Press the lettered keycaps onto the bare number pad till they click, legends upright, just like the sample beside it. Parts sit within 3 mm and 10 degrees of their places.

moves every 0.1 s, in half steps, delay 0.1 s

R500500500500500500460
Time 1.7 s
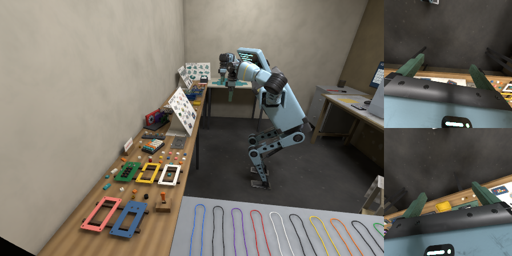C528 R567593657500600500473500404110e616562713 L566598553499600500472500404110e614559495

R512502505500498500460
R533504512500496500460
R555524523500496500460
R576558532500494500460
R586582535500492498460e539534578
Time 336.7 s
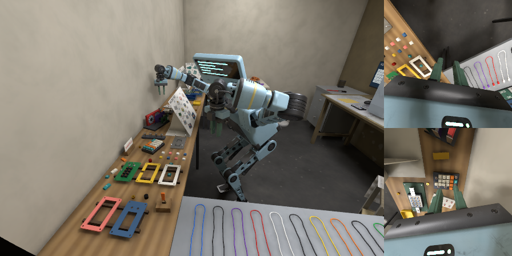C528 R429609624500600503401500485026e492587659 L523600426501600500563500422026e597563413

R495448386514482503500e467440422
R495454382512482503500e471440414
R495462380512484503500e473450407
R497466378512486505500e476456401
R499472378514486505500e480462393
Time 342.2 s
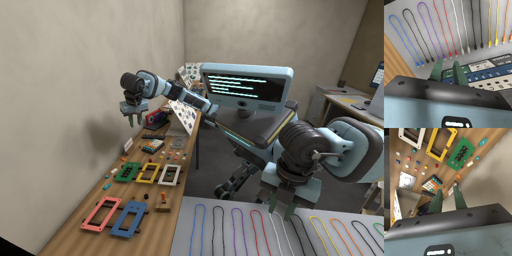C528 R428591433483596523420500440026e469564487 L551600322500600500579500438026e626563326

hold
R500500498
hold
hold
R485510511498496498500
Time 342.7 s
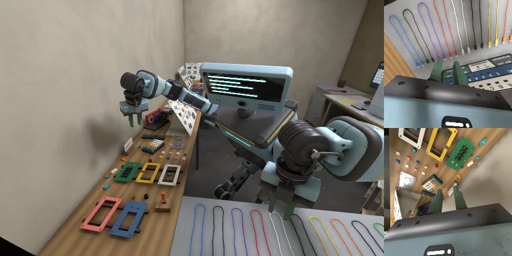C528 R428591434483596523420500440026e469564487 L551600322500600500579500438026e625563326

R467526520498490498500
R450560531496486496500
R440590538494484496500
R438604540494484496500
R440604538496484496500
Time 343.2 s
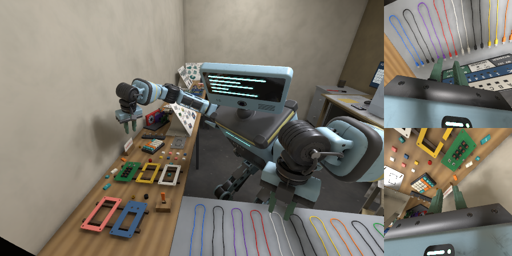C528 R416606441484597517427500431026e464571495 L551600322500600500579500438026e626563326

R442604535496484494500
R444608535496484494500
R444610535496484496500
R448606535496486496500e489548517
R458590528498488498500
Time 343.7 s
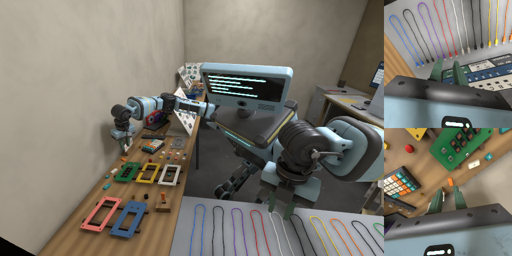C528 R400636451486598511439500421026e458587503 L551600322500600500579500438026e626563326

R469572518498492498500
R481550511498494498500
R490530507
R496516502
R498508500
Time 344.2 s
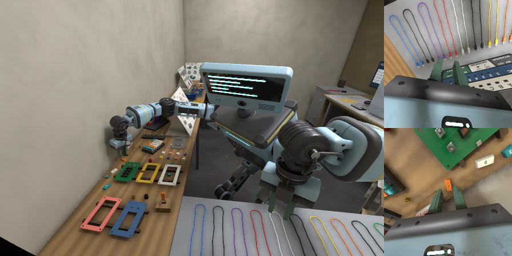C528 R394651455487599509444500417026e456595504 L551600322500600500579500438026e626563326

hold
hold
hold
R498518500500504500500
R496536500500508500500
R496538500500506500500
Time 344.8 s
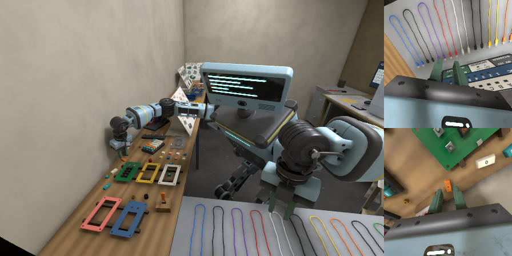C528 R394653455487599509442500418026e456597503 L551600322500600500579500438026e625563326

R498528500
R500518500
R500508500
hold
hold
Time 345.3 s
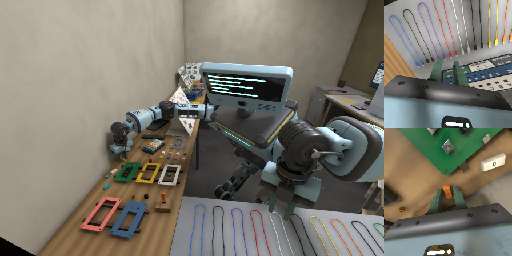C528 R393659455487599509440500420026e456600503 L551600322500600500579500438026e625563326

R500504500500500500474
hold
hold
hold
R502496502
R502482500
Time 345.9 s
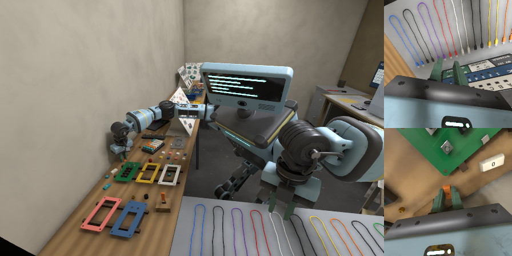C528 R393659455487599509440499420017e456600503 L551600322500600500579500438026e625563326

R504464496
R509450489502500502500
R517434481504498506500
R524412471507498510500
R532398464509498512500
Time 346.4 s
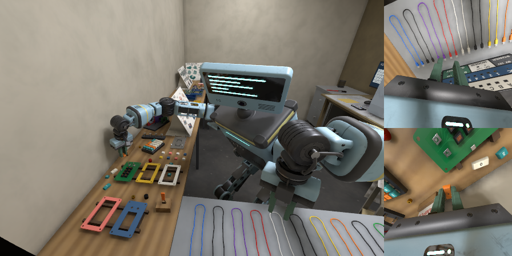C528 R396646452484598511441500419017e456594503 L551600322500600500579500438026e625563326

R536394460511498511500e515440475
R534398460511496511500e516440467
R536398458509496514500e518444467
R538398456509498514500e522446461
R537400454511498513500
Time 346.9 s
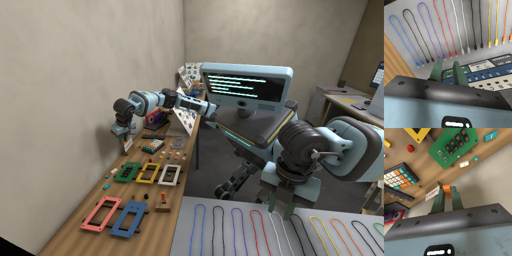C528 R406617441472594519443499418017e460579497 L551600322501600500579500438026e625563326

R539400454511496513500
R539402454511496515500
R538412456509498516500
R532430462507498512500
R522450473506498508500
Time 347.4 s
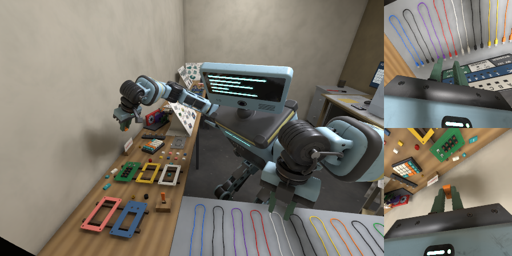C528 R417591428459587526445500416017e469566483 L551600322500600500579500438026e625563326

R515468483504498506500
R508484492
R502496498500500502500
R500500500
hold
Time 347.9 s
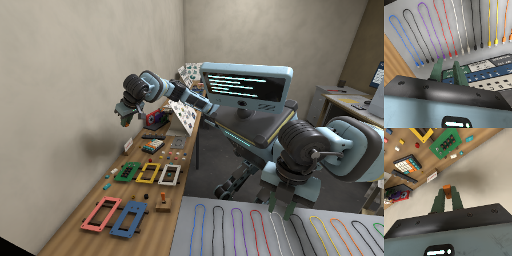C528 R420585425455585528446500416017e473562477 L551600322500600500579500438026e625563326

hold
B499499500
B497496499
B494493499
B491489498
B487484498
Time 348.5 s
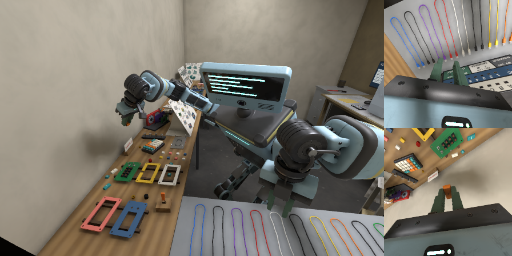C528 R420585428456585528446500416017e473562480 L551600325500600500579500438026e626563328

B484481497
B482478496
B480475496
B477472496
B475470495
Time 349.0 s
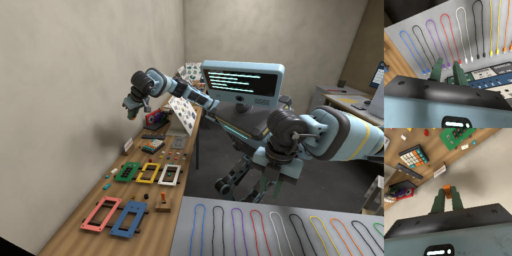C528 R422585445456585529445500417017e475562495 L551600341500600500578500437026e626563342

B473468494
B471466494
B470464494
B470463494
B469463494
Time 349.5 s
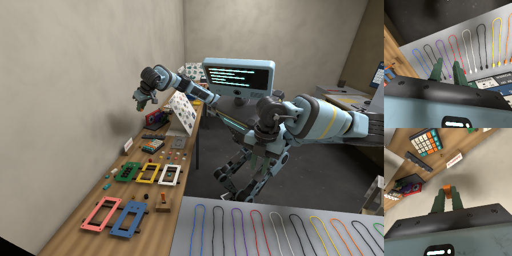C528 R425585474456585530443500418017e479562521 L552600366500600500576500435026e627563365

B469462494
B469463494
B470463494
B471464494
B472466494
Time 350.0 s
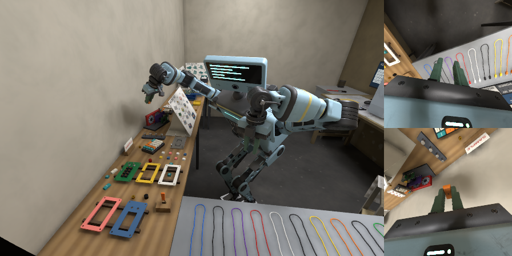C528 R429585504457585531441500419017e484562551 L554600394500600500575500434026e628563391

B473468495
B475470495
B477472496
B479475496
B482478496
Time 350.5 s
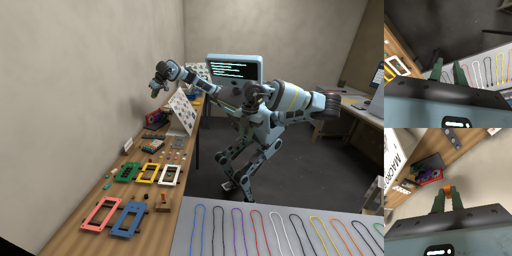C528 R432585527458585532440500420017e489562575 L555600415500600500574500432026e630563412

B485482497
B488486498
B491489498
B494492499
hold
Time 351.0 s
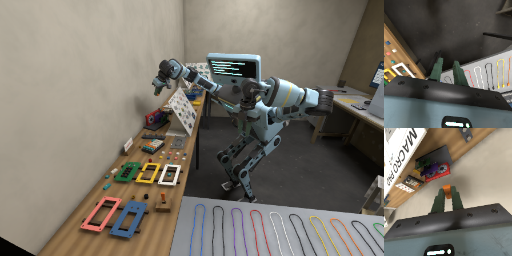C528 R435585542458585532439500421017e492562589 L557600428500600500573500431026e631563424

hold
hold
hold
hold
hold
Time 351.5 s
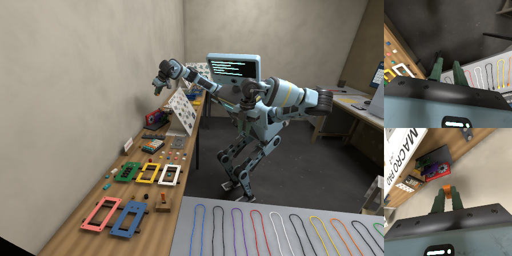C528 R435585542458585532439500421017e492562589 L557600428500600500573500431026e631563425

hold
R495498524498498498500
R489498557498496494500
R483500589496492492500
R480504609493490490500
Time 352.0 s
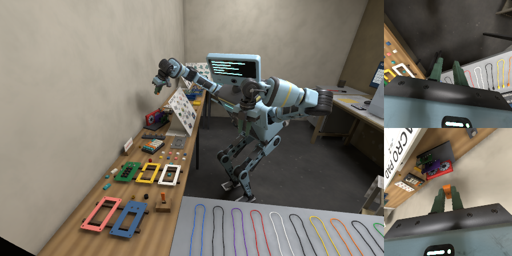C528 R433585550460586530441500419017e491562596 L557600428500600500573500431026e631563425

R481510619491488488500
R483514621493488488500
R485518621493488488500
R485522621493488488500
R487528621495486488500
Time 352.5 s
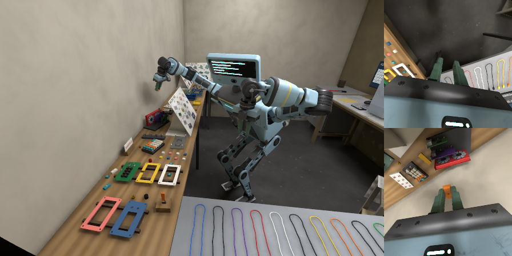C528 R428589583465592519451499413017e490567627 L557600428500600500573500431026e631563425

R491532619495486488500e521532587
R495536615495486488500e521542579
R497540614495486488500e520552573
R501550614495486488500e520558567
R504556610497484488500e522558561
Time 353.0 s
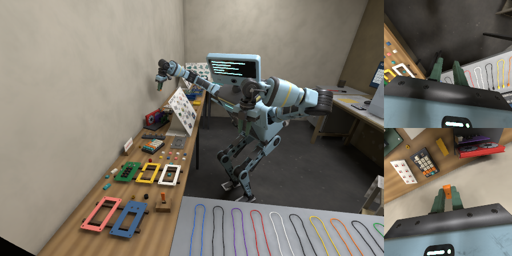C528 R426599616474596510463500407017e495579651 L557600428500600500573500431026e631563425

R510566602497484488500
R515576591497486488500
R520590577497486490500
R524600561498486492500
R522610541500490494500
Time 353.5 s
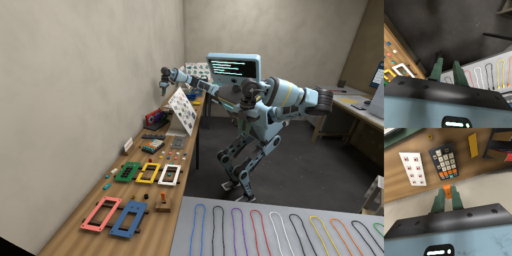C528 R430620641482598504477500403017e504594668 L557600428500600500573500431026e631563425

R521612525500492496500
R515596511
R508574504
R504548500
R500528500
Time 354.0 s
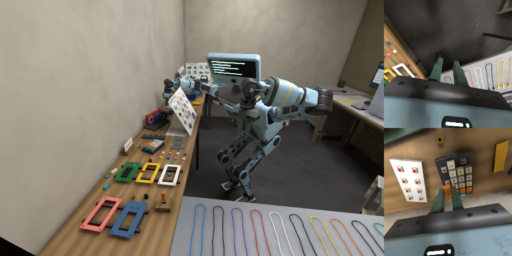C528 R434646646485599503482501402017e512603676 L557600428500600500573500431026e631563425

R500514500
R500508500
hold
hold
hold
R500504498500498500500
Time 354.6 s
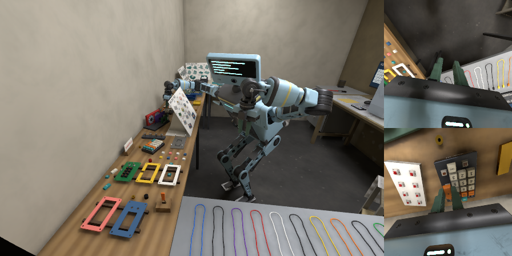C528 R434649646485599503482500402017e512604676 L557600428500600500573500431026e631563425

R500508498
R500510500
hold
R500504500
hold
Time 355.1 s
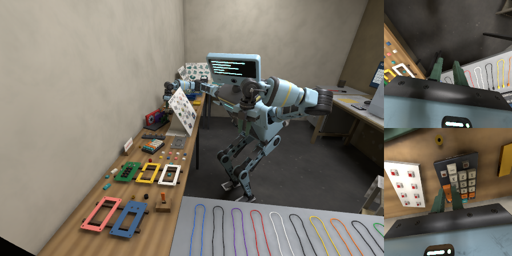C528 R434650646485599503483500401017e512604676 L557600428500600500573500431026e631563425

hold
hold
R500500500500500500510
R500500500500500500505
hold
hold
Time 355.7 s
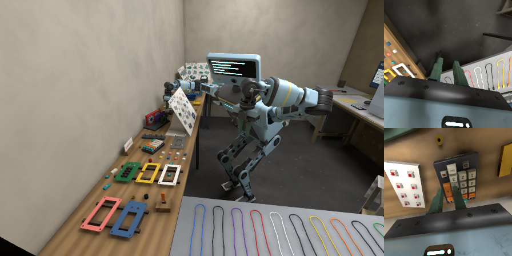C528 R434651646484599503483500401022e512604676 L557600428500600500573500431026e631563425

R498500502497500490500
R496496502495500474500
R496494500496500472500
R498496498497500484500
hold
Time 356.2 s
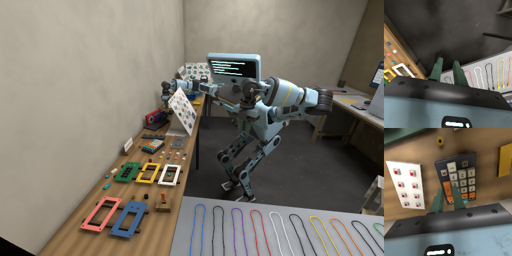C528 R433650646499600500483500401022e507602671 L557600428500600500573500431026e631563425

hold
hold
R500502500502500500478
hold
R500500500
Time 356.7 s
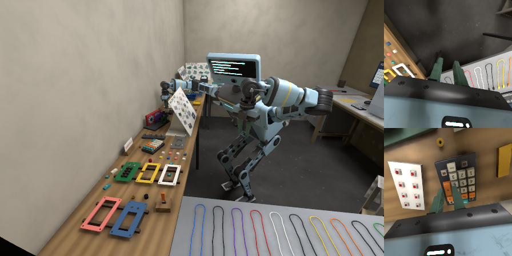C528 R433650646501600500483500401015e506602671 L557600428500600500573500431026e631563425

hold
R500506500
R500518500
R500522502
R500520502500500500500
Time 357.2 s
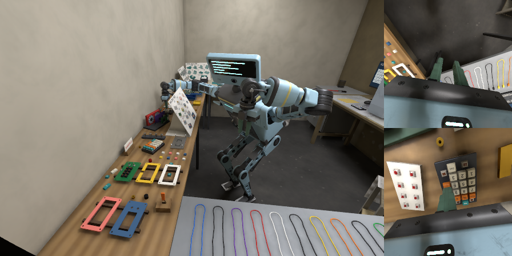C528 R433651646500600500483500401000e506602671 L557600428500600500573500431026e631563425

R500514502
R500502502
R500496502
hold
hold
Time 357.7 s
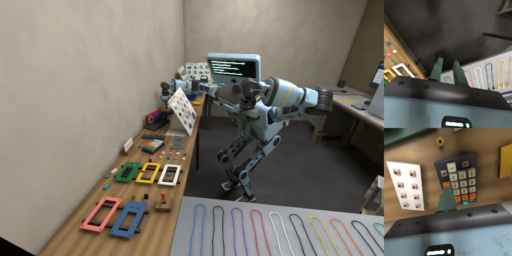C528 R433651646501600500483500401000e506603671 L556600428501600500573500431026e631563425

hold
hold
R500474498500500500540
R498444494500500500540
R497414486500502498540
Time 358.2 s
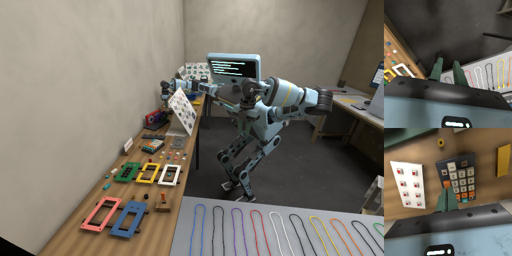C528 R433647646500600500483500401011e506602671 L557600428500600500573500431026e631563425

R499394474500504498527
R498388460500504500500e476460469
R501392450500506500500e472454464
R505398440500506502500e476454463
R504404430500506504500e478450459
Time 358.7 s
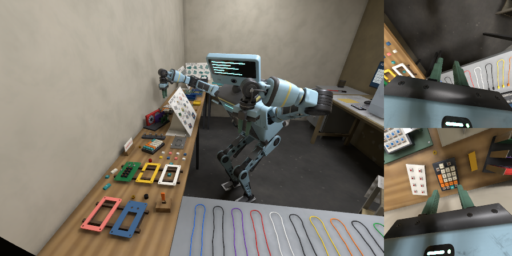C528 R433618636501600500479500402045e500593664 L557600428501600500573500431026e631563425

R506410424502506504500e481440455
R507416415502506506500e487434453
R509422409502506508500e491436450
R511428407502504508500e489444445
R510434401503504510500e489452441
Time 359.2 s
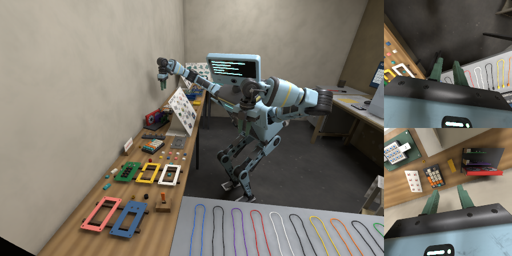C528 R436594613495600502474500404045e496577651 L557600428501600500573500431026e631563425

R508440397503506512500e488454435
R510448393503506514500e490454430
R510454389505504514500
R510460389505504516500
R509466385505504518500
